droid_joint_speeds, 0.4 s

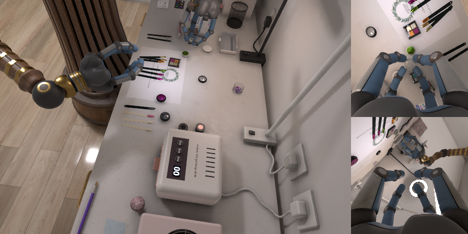R joints 69 36 -91 81 129 -73 -98, 614 -94 917, 0 100 0, 0 0 100, 43, tips 0 -31 179, 31 0 179, 0 31 178, -31 0 179. L joints 63 79 -121 114 75 -49 112, 563 226 821, 7 -33 -94, -53 -81 24, 32, tips 0 26 178, 25 0 179, 0 -26 178, -27 1 178. Torso joints 391. Camera 1131 -360 1442, -40 38 -84, 61 79 7

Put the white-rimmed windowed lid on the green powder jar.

[0.00, 0.00, 0.00, 0.00, 0.00, 0.00, 0.00, 0.78, 0.000, 0.000, 0.000, 0.000, 0.000, 0.000, 0.000, 0.000, 0.000, 0.000, 0.000, 0.000, -0.02, -0.04, -0.04, -0.04, -0.08, -0.02, 0.05, 0.91, 0.000, 0.000, 0.000, 0.000, 0.000, 0.000, 0.000, 0.000, 0.000, 0.000, 0.000, 0.000, 0.000]
